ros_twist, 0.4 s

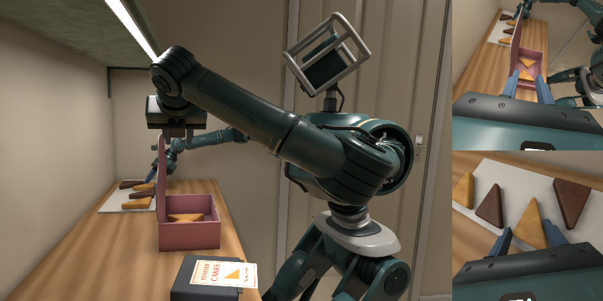R 545 -474 881, 58 35 -73, 51 -86 0, 66. L 494 129 1148, -11 -79 -60, -99 14 0, 34. Base. Camera 564 771 1224, -26 -95 -16, -96 26 2

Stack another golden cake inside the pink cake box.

right_twist: {linear: {x: -0.002, y: 0.000, z: 0.013}, angular: {x: 0.00, y: 0.00, z: 0.00}}
right_gripper: {position: 0.060}
left_twist: {linear: {x: 0.000, y: 0.000, z: 0.000}, angular: {x: 0.00, y: 0.00, z: 0.00}}
left_gripper: {position: 0.034}
cmd_vel: {linear: {x: 0.000, y: 0.000}, angular: {z: 0.000}}
